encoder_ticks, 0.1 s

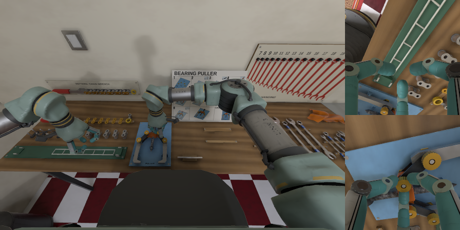R joints 89 2 -99 87 -121 97 97, 477 73 50, 0 0 -100, -74 67 0, 18, tips 0 -15 146, 17 7 147, -13 10 146. L joints 64 75 -60 125 -135 120 68, 379 378 100, 0 0 -100, 49 87 0, 24, tips 0 20 133, 17 -10 133, -17 -10 133. Torso joints 323. Base. Head 0 46. Camera 122 3 559, 69 0 -73, 0 -100 0
3058,2070,925,3034,670,3154,3155,18,0,-15,146,17,7,147,-13,10,146,2772,2896,1367,3470,516,3414,2823,24,0,20,133,17,-10,133,-17,-10,133,323,0,0,2048,2049,2569

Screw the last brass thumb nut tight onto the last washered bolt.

3058,2071,927,3036,669,3156,3162,19,1,10,131,-23,0,121,11,-17,123,2772,2896,1367,3470,516,3413,2823,24,0,20,133,18,-10,133,-17,-10,133,323,0,0,2048,2049,2569
